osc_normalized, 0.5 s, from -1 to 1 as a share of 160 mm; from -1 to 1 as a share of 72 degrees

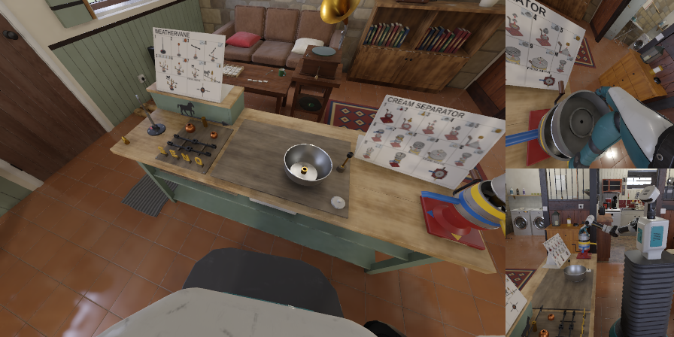R 445 -722 253, -4 5 -100, 64 -76 -6, 96, tips 16 -24 117, 21 115 118, 4 114 121, -12 110 120, -28 109 99. Base. Camera 84 5 677, 59 11 -80, 17 -99 -1

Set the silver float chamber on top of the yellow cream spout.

[0.007, 0.075, -0.037, 0.005, 0.002, 0.000, -1.00, 0.000, 0.000, 0.000, 0.000, 0.000, 0.000, 0.000, 0.000, 0.000, 0.000, 0.000, 0.000, 0.000, 0.000, 0.000, 0.000, 0.000, 0.000]
